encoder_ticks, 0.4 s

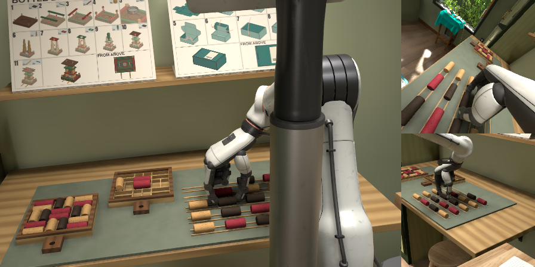R joints 12 16 100 14 85 -134, 567 30 38, 0 0 -100, 13 99 0, 27, tips 21 33 176, 22 100 178, 9 62 102, -14 58 91, -30 56 82. Torso joints 425. Base. Camera -401 340 629, 90 -23 -36, -27 -96 -6
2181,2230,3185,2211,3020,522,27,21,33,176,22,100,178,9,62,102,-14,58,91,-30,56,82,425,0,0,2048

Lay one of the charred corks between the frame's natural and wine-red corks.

2168,2191,3170,2211,3009,635,11,22,55,171,24,78,173,9,61,96,-14,58,85,-29,57,77,425,0,0,2048
